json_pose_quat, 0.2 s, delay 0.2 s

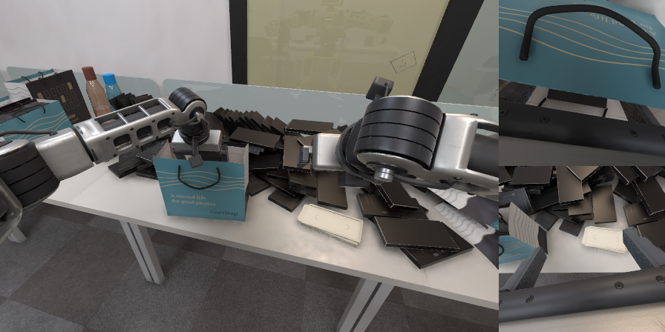R 508 -32 280, 74 12 -67, 16 -99 0, 110. L 611 282 147, 33 7 -94, -18 98 1, 104. Camera 125 23 525, 79 22 -58, 26 -96 0
{"right": {"position": [0.508, -0.032, 0.280], "rotation": [0.032, -0.910, -0.074, -0.408], "gripper": 0.110}, "left": {"position": [0.611, 0.282, 0.147], "rotation": [0.171, -0.089, 0.981, 0.018], "gripper": 0.104}}

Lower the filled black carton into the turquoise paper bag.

{"right": {"position": [0.507, -0.032, 0.280], "rotation": [0.031, -0.909, -0.075, -0.408]}, "left": {"position": [0.601, 0.280, 0.186]}}
